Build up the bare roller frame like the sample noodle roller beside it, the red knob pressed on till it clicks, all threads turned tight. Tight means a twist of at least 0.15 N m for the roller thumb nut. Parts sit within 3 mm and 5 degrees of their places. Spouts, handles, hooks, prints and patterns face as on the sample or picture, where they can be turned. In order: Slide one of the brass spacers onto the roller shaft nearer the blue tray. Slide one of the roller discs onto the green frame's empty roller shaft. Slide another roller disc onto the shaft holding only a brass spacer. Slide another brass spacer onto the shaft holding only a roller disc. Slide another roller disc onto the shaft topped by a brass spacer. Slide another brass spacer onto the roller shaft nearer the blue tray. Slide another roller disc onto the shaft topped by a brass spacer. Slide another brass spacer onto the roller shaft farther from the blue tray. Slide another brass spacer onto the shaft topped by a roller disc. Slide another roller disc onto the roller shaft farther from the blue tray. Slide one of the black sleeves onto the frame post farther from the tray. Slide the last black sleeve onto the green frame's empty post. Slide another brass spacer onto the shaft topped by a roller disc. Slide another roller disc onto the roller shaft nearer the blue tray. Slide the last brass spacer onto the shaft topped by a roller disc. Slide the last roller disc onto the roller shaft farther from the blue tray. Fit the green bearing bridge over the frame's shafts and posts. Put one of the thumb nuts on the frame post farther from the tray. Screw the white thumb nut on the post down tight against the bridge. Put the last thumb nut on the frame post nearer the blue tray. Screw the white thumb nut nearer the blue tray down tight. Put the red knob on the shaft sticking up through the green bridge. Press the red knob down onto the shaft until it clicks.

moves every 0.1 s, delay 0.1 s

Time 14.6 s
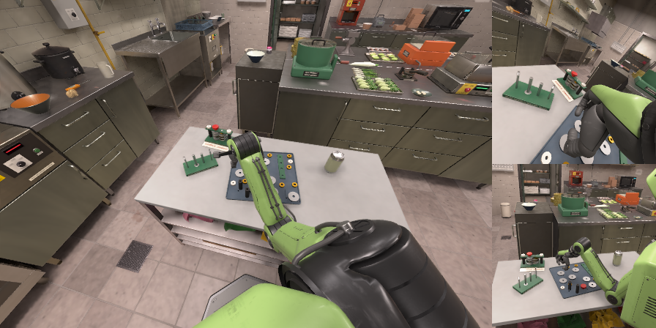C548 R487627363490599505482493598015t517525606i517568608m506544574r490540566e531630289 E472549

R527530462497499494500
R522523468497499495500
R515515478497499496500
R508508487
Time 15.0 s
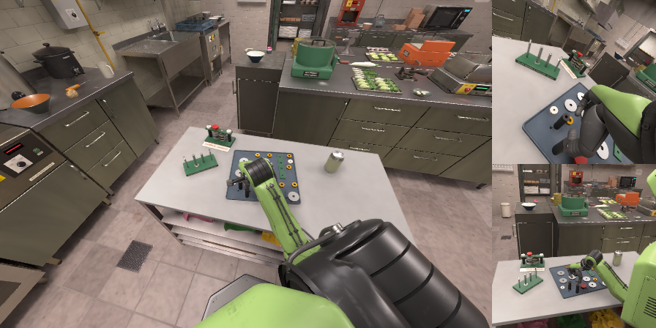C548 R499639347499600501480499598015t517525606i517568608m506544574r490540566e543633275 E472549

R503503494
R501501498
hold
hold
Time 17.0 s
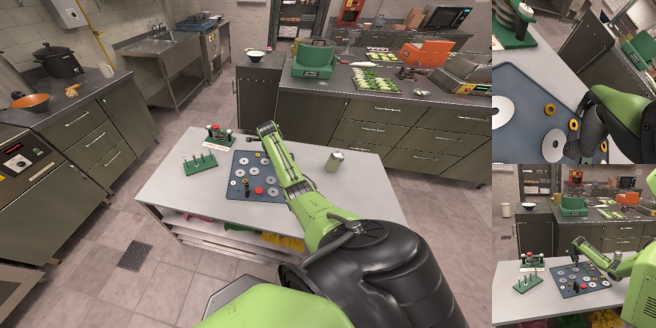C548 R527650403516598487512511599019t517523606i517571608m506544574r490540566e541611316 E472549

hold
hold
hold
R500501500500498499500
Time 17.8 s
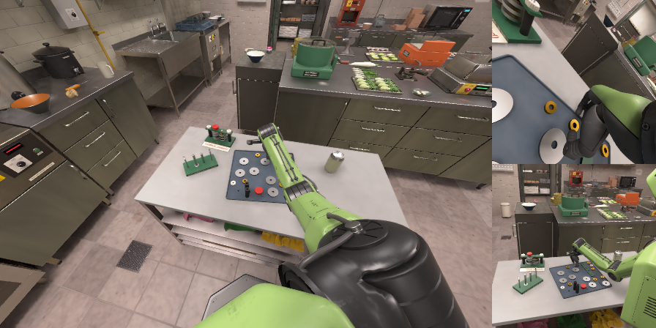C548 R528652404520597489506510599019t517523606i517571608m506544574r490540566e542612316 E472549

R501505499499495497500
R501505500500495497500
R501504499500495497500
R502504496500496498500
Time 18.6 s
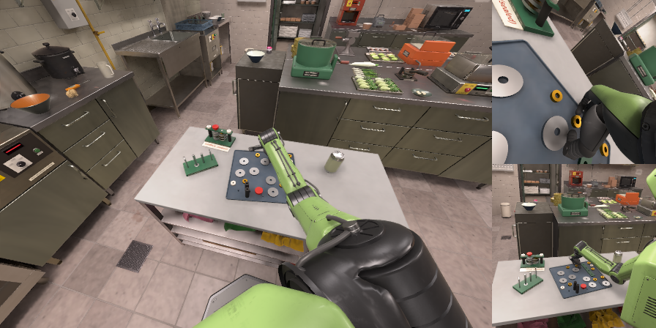C548 R531655399526596490499510599019t517523606i517571608m506544574r490540566e545615312 E472549

R506500490500503500500
R504497493500503500500
R502494497
R502491501502501500500
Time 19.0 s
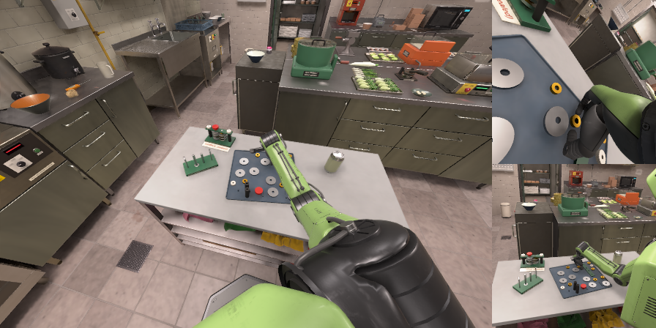C548 R532654397526596490503510599019t517523606i517571608m506544574r490540566e547616310 E472549

R503490503504500500500
R505493503506499500500
R505496503506498500500
R504497502504498500500
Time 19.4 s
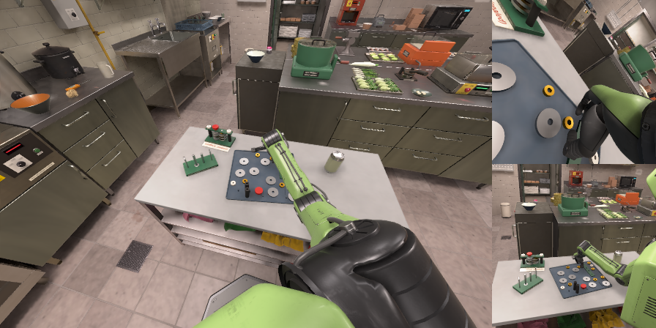C548 R534651398526597497502503600019t517523606i517571608m506544574r490540566e550616308 E472549

R503498502503499500500
hold
hold
hold
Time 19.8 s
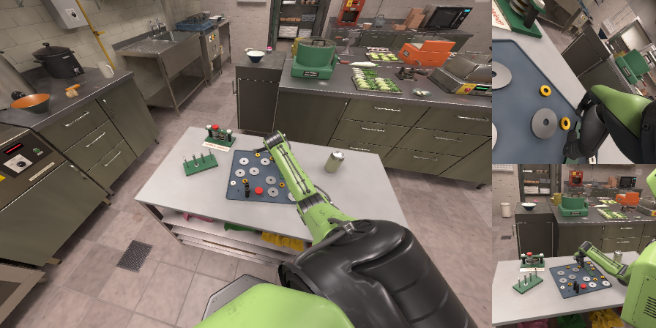C548 R535651399526597500501500600019t517523606i517571608m506544574r490540566e552616308 E472549

R498503500500501501500
R497506500500502502500
R497508500500501502500
R498508500
R499508500500499500500
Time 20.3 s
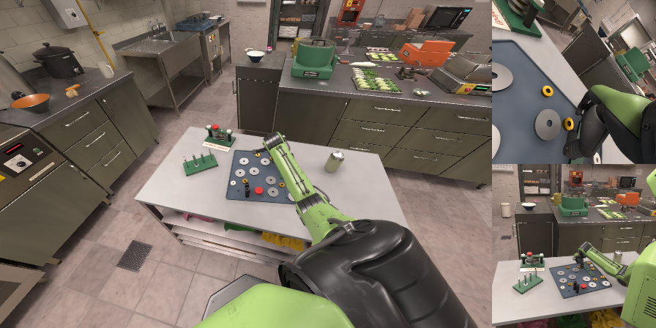C548 R534653399524597500502500600019t517523606i517571608m506544574r490540566e551617307 E472549

R500507500t501504500i501496500
R500506500500499500500t501505500i501495500
R500505500500499500500i501495500
Ri500495500
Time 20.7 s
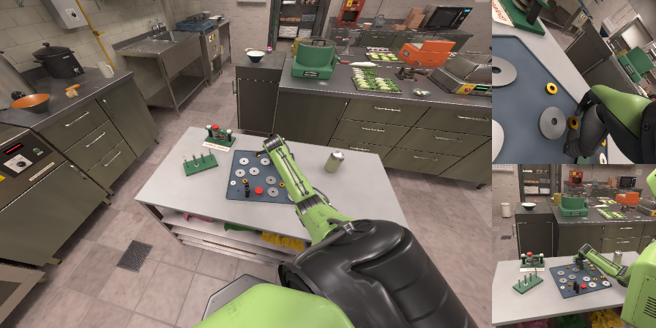C548 R534656399524597500501500600014t517527606i518567608m506544574r490540566e550617307 E472549

R500501499t500501500i500495500
Rt500502500i500495500
Rt500503500i501495500
Rt500500499i500498499
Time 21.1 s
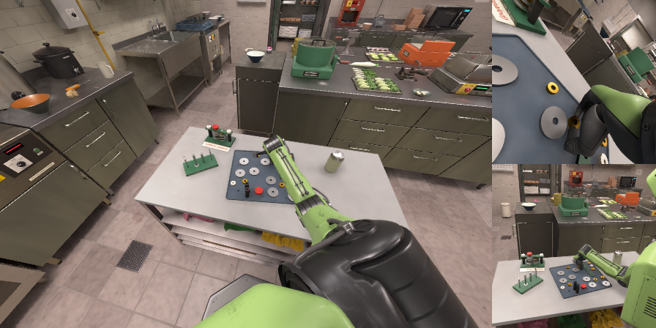C548 R534656399524597500501500600009t517529607i518563608m506543574r490540566e551617307 E472549

Rt500503498i501495497m500500498r500500498
R500501499t501507497i502492496m500500497r500500497
R498495499t501509497i502492496m500500497r500500497
R494488499500499500500t501509497i502490496m500500497r500500497
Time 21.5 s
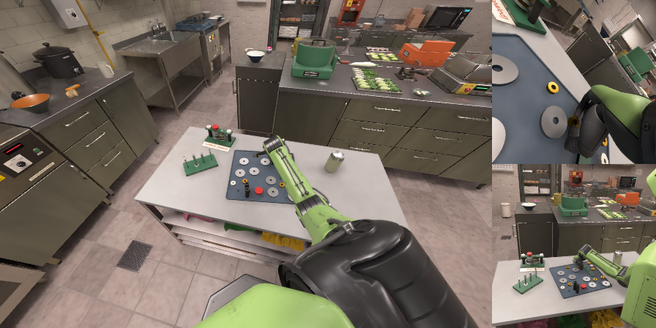C548 R533655399524597500501500600008t518530606i519563608m506544571r490540563e550618307 E472549

R484481499500496500500i501490496m500500497r500500497
R472479498500492500500m500500497r500500497
R458478497500487500500i501490495m500500497r500500497
R447478495500483500500
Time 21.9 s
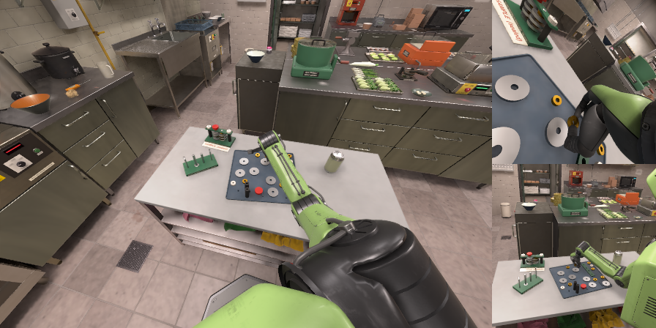C548 R519646398523597504485500599008t518530606i518563608m506544567r490540559e545618308 E472549

R441479494500480500500m500500497r500501497
R438480495500479500500
R437482494500480500500t500508496m500500497
R437483494500480500500m500501498r500501499
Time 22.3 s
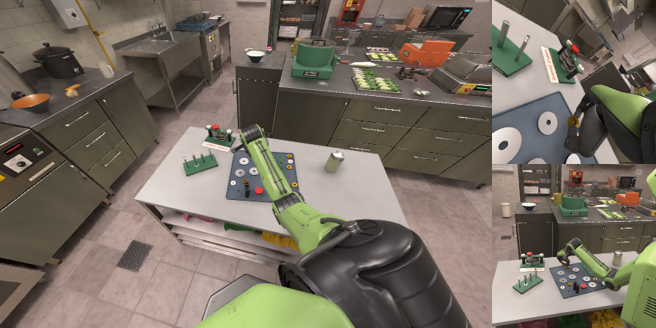C548 R496639396522597510459500591008t518530606i518563608m506544564r490541557e528617309 E472549

R436484494500480500500
R436485494500481500500
R436487493500481501500r500501499
R437489493500482500500
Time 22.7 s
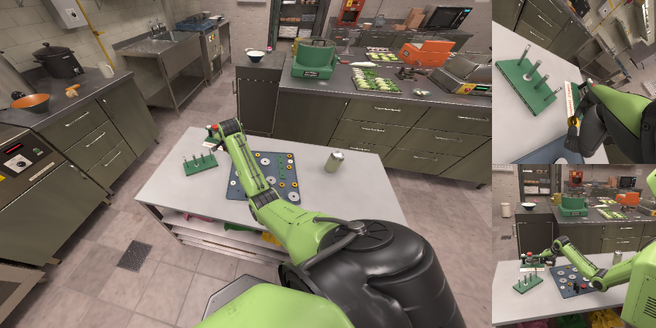C548 R468632394518597516434500575008t518530606i518563608m506545563r490542556e510612310 E472549

R443493494500484500500
R452497495500488501500
R467506496500492501500
R481512497500495500500
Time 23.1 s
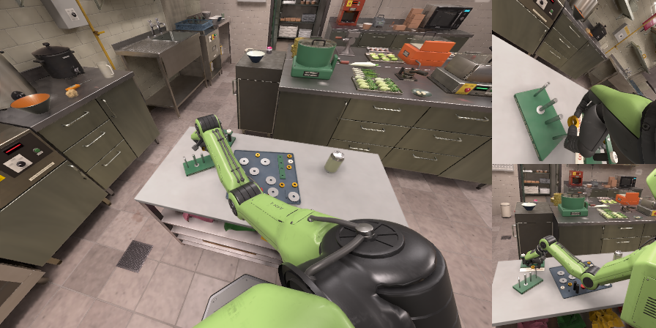C548 R448632392515597519421500562008t518530606i518563608m506545563r490543556e498605311 E472549

R491512498
R496508499
hold
hold
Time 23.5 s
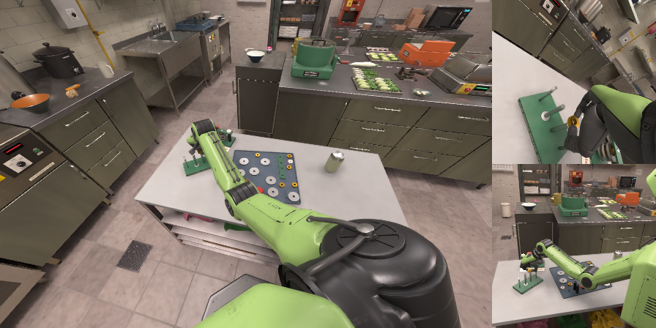C548 R445635391515597519420500560008t518530606i518563608m506545563r490543556e497605310 E472549

hold
R501501500
R501503500
R502505500
R502506500500501501500
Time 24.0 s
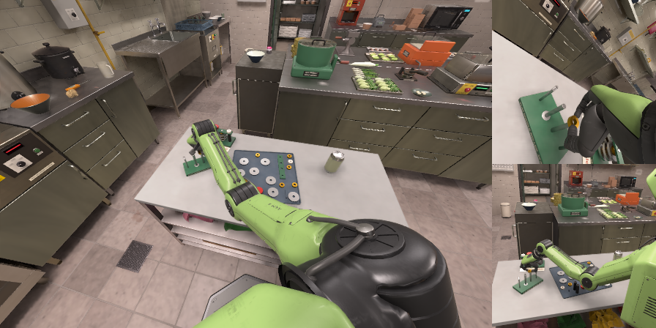C548 R446636391515597519420500560008t518530606i518563608m506545563r490543556e497606310 E472549

R501506500
R500505500500500500500
R500505499
R500505499
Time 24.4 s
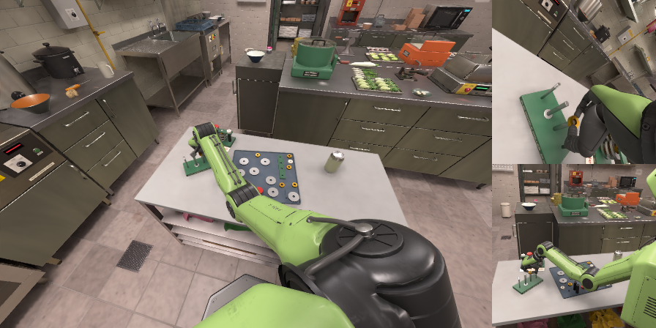C548 R446639391514597519420500561008t518530606i518563608m506545563r490543556e498607309 E472549

R500506500
R500506500
R500505500
R500504500t499505498i501492496
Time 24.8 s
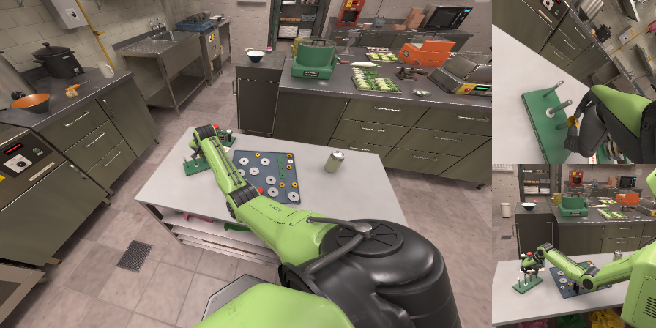C548 R446641391514597519420500561008t518530606i518563608m506545563r490543556e498607309 E472549

R500503500t500502499i501498499
Rt500499500i500501500
Rt500497500i500502500
Rt500496501i499504500
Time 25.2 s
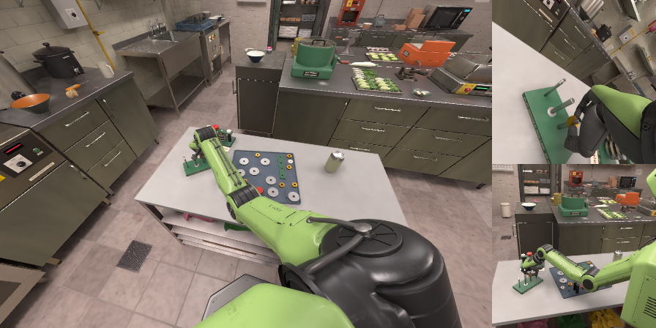C548 R446642391514597519420500561009t518530606i518564609m506545563r490543556e498607309 E472549

Rt500495500i499505499m500500501r500500501
Rt499497500m500499505r500498505
Rm500498507r500497506
Rm500499507r500498507
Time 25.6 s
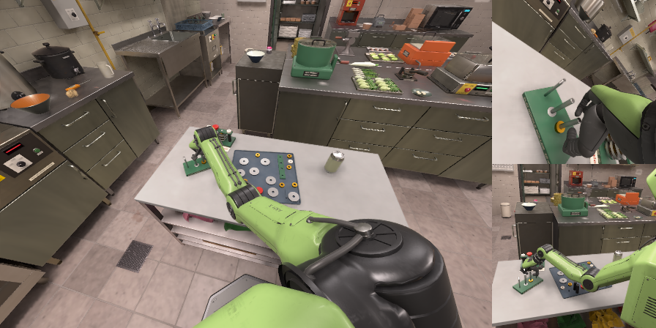C548 R446642391514597519420500561016t517525606i517569608m506543568r490541560e498607309 E472549

Rm500500506r500499505
Rr500500504
hold
Rm500500501
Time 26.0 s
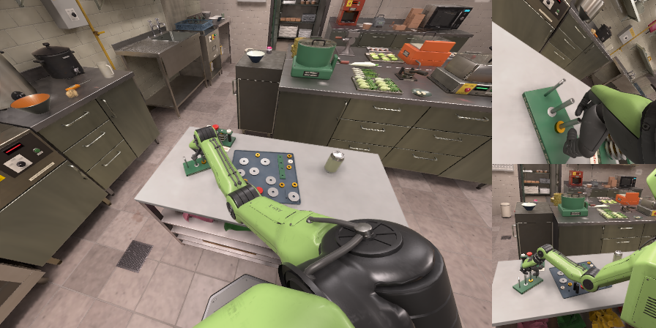C548 R446642391514597519420500561016t517525606i517569608m506543573r490540565e498607309 E472549

R500498499
R500493499
R501487499
R506478499499502501500
